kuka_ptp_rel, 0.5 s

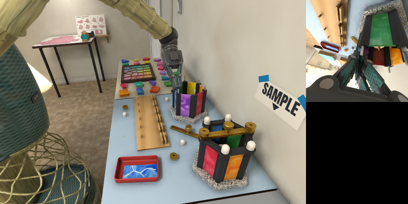R joints 130 -3 36 82 -62 -91 -38, 804 -58 153, 2 -71 -70, 100 3 0, 3. Torso joints 500. Camera 650 -689 480, 7 84 -53, 99 -11 -5

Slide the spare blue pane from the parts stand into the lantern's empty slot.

PTP_REL {A1 -0.33, A2 -0.17, A3 -0.19, A4 0.00, A5 0.00, A6 0.32, A7 0.21}
GRIP(0.0)
